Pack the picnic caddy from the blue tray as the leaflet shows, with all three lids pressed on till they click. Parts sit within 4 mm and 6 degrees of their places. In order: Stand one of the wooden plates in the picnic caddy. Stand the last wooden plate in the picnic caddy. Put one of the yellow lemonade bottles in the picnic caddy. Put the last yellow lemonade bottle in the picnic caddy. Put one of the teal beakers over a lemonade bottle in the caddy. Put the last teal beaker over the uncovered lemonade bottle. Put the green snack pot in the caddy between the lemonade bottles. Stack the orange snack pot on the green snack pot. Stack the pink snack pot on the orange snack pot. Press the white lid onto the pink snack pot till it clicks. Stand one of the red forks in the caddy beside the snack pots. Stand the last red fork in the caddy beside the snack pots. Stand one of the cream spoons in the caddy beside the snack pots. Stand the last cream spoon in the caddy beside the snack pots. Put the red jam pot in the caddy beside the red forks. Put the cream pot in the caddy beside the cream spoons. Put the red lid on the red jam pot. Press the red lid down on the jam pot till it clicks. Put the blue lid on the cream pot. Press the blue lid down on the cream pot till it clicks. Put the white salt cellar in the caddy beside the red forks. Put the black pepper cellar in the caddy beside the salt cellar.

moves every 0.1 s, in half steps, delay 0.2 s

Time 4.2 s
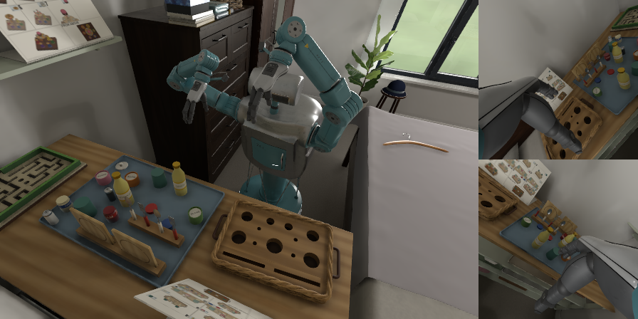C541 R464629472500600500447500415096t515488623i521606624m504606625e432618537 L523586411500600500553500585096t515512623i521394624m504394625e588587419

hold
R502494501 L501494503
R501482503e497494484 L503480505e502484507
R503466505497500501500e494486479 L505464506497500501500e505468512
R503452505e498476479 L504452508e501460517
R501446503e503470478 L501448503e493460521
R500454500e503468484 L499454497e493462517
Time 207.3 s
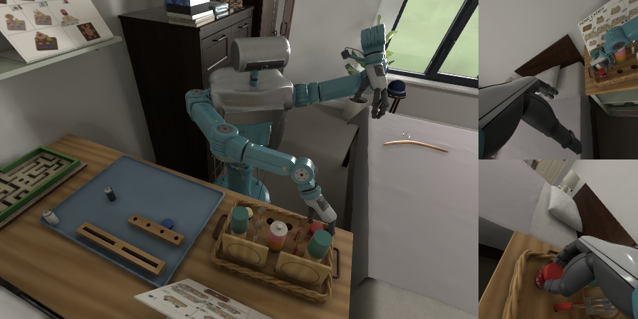C541 R577669364500600500567500426036t515520624i521570625m504571625e495618414 L618594438500600500476500597096t515512623i521394624m504394625e650595499

R489508509476500478500e432520476
R493510510479500481500e448522486
R498510506487498488500
R500510500
R504506495
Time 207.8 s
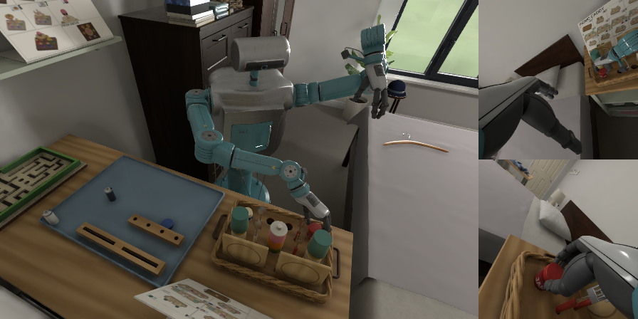C541 R576671365516597482565476428036t515520624i521570625m504571625e481622409 L618594438500600500477500597096t515512623i521394624m504394625e650595499

R509502490501500503500
R507502490510502509500
R507504492518502516500
R504504493521500519500
R504504495519500519500
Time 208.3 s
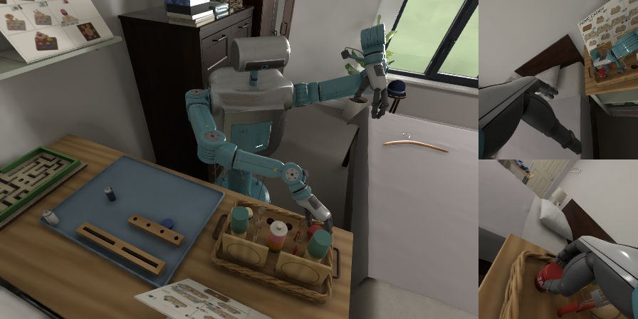C541 R577672364510599489566485426036t516519624i521570625m504571625e487622411 L617594438500600500476500597096t515512623i521394624m504394625e650595499

R503504499515500513500
R499506502508500507500
hold
hold
hold
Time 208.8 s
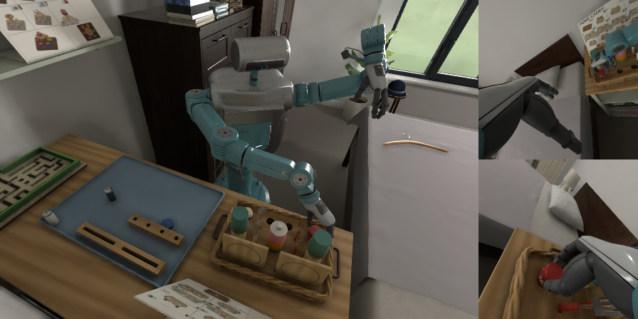C541 R577673364500600500567500426036t516520624i521570625m504571625e495622414 L617594438500600500476500597096t515512623i521394624m504394625e650595499

Rt502531490i499480494m501489496
R500498500t501511498i500493499m500496499
Rt500499500i500501500m500501500
R500498500t500499500i500501500m500501500
Rt500499500i500502500m500502500
R500498500t500499500i500502500m500502500
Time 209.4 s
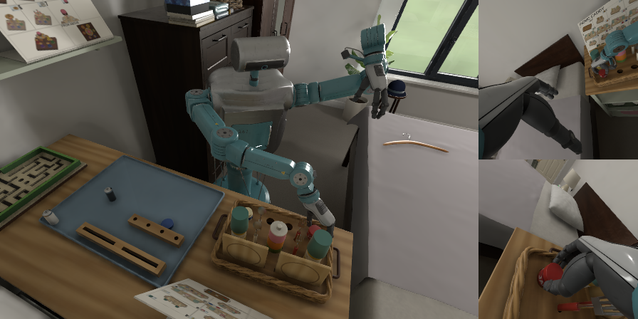C541 R577673364500600500567500426040t516517624i521572626m504572625e495622414 L618594438500600500476500597096t515512623i521394624m504394625e650595499

R500496500t500496500i500506500m500506500
R501492498t500494500i500507500m500507500
R501486496t500497500m500504500
R506482494t499500500
R516486484t500502500m501500500
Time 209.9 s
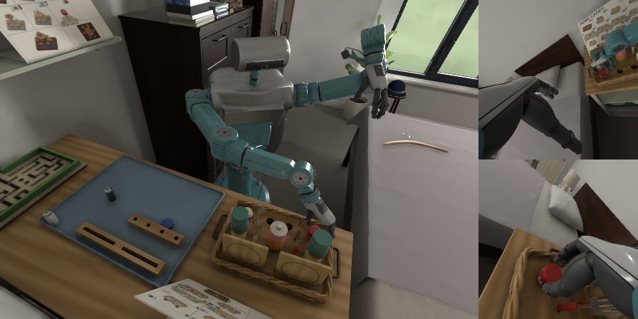C541 R577672363500600500567500426052t516512624i522579626m503579625e496621414 L618594438500600500476500597096t515512623i521394624m504394625e650595499

R523492474
R521500473t500501500
R514510483
R504520493e549508538
R499522496e520510517
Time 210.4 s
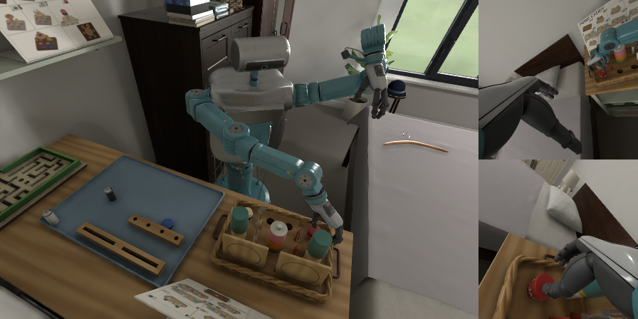C541 R581670359500600500567500426051t515514624i522580626m504580625e511621424 L618594438500600500476500597096t515512623i521394624m504394625e650595499

R499526497
R499532496
R501534496
R502536494
Rt499498501
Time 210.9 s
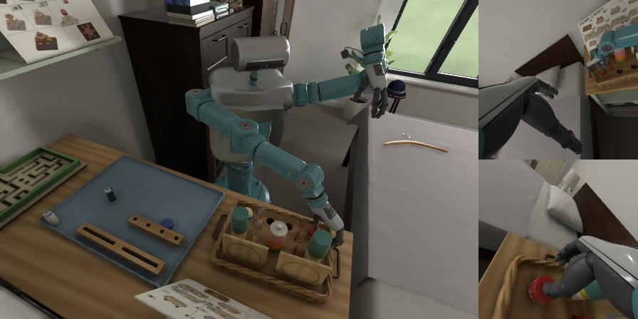C541 R581671359500600500567500426050t516515624i522580626m504580625e514622427 L617594438500600500476500597096t515512623i521394624m504394625e650595499

hold
Rt499497501
Rt499496502
R503532490t499494502i500501500m500501500
R503516490
R503500490t499492501
R501494496e456496465
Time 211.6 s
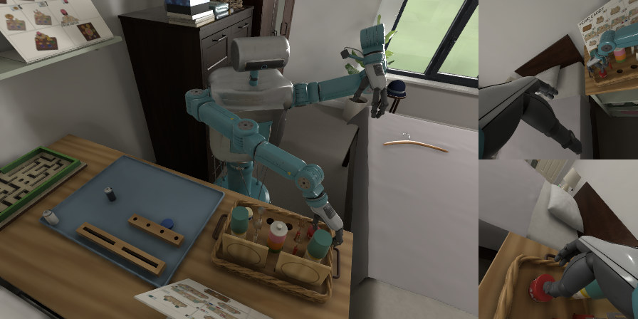C541 R581671359499600501567501426049t516517625i522580626m504580625e514621426 L617594438500600500476500597096t515512623i521394624m504394625e650595499

R494490506t499494500
R482494517t500501499
R480500523t500503499
R480510523t500499499i500497500m500497500
R487520515t500502500i500495500m500495500
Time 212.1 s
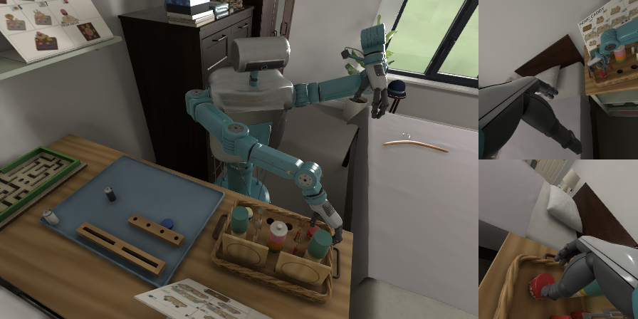C541 R579669361500600500567500426056t515510625i522581626m504581625e499619416 L617594438500600500477500597096t515512623i521394624m504394625e650595499

R496524505t500505500i500495500m500495500
R501518503i500494500m500495500
R500508500t500505500i500494500m500495500
Rt500505500i500494500m500495500
Rt500499500i500494500m500495500
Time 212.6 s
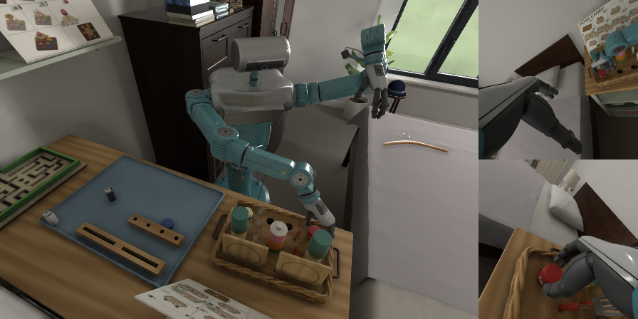C541 R577674364500600500567500426044t515515624i522574626m504574625e495621414 L618594438500600500476500597096t515512623i521394624m504394625e650595499

Rt500501500i500498500m500499500
Rt501510498i499494498m500498499
Rt501520496i499491497m500496498
R500496500t502523495i499487496m500494498
R500488500t501521496m500493498
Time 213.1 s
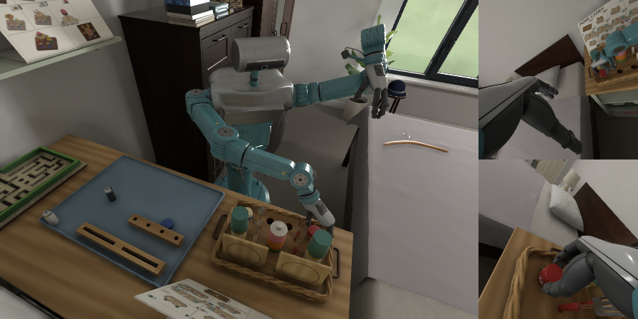C541 R577674364500600500567500426039t515516624i521570625m504571625e495621414 L618594438500600500476500597096t515512623i521394624m504394625e650595499

R500488500t501521496i499485496m500492498
hold
R500498500
hold
hold
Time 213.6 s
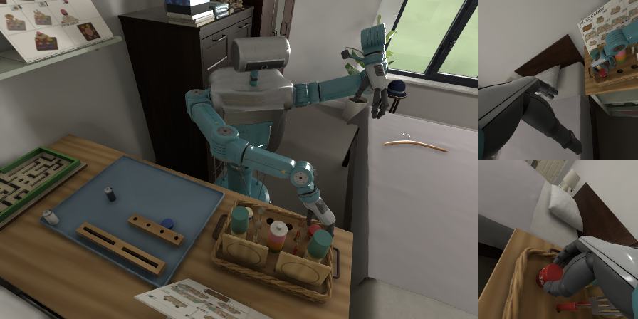C541 R577672364500600500567500426038t515517624i521569625m504571625e495620414 L618594438500600500476500597096t515512623i521394624m504394625e650595499

hold
R500506500
R500512500t501517497i500489497m500494498
R500510500t500506499i500496499m500498499
R500504500t500499500i500501500m500501500
Rt500499500i500501500m500501500
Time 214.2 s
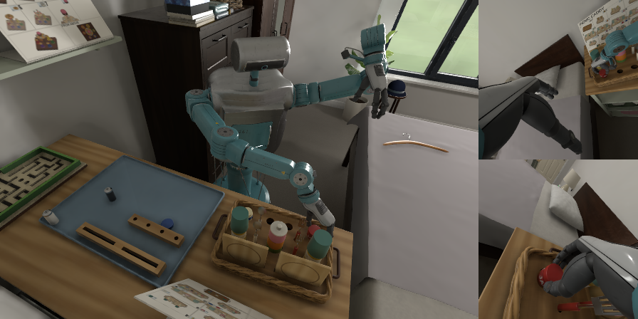C541 R577674364500600500567500426038t515517624i521569625m504571625e495621414 L618594438500600500476500597096t515512623i521394624m504394625e650595499

Rt500499500i500502500m500502500
Rt500498500i500502500m500503500
Rt500495500i500507500m500507500
Rt500493500i500510500m500509500
Rt500497500
hold
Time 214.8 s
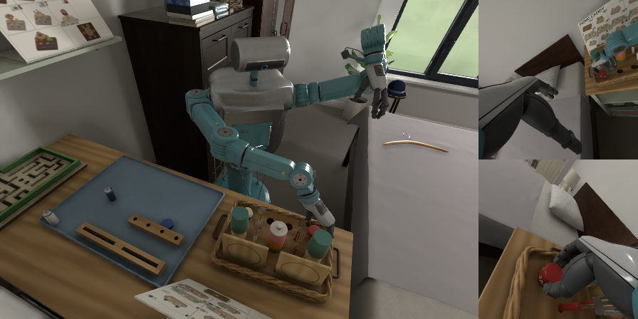C541 R577674364500600500567500426049t515512624i521576625m504577625e495621414 L618594438500600500476500597096t515512623i521394624m504394625e650595499

R500496500t501502500
R497474501
R492450506t500499500i500502500m501502500
R471442524500496500500
R450448545500494500500m500501500e418456474
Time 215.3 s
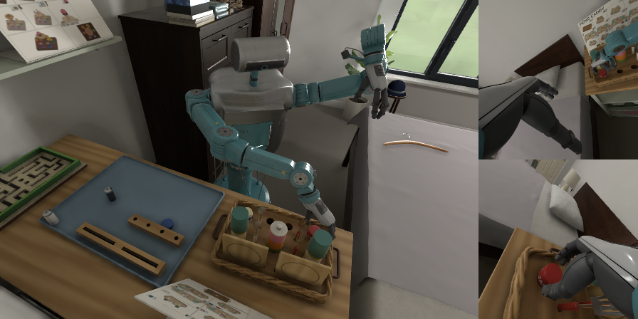C541 R577670364500600500567500426056t515511624i521582625m504582625e494618413 L618594438500600500476500597096t515512623i521394624m504394625e650595499

R431466558502494501500e403462476
R422484568502492501500e395474481
R416498572502490501500e397482488
R413504569502490501500
R410508566502488501500
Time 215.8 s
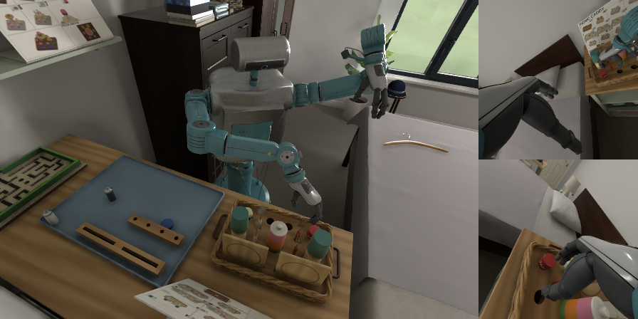C541 R561660377500600499571499430059t515510624i521584625m504584625e468610407 L618594438500600500476500597096t515512623i521394624m504394625e650595499

R409508561502488501500
R405508554502488501500
R401508548501488503500
R399510541503486503500e395506534
R397508534504486501500e396504545
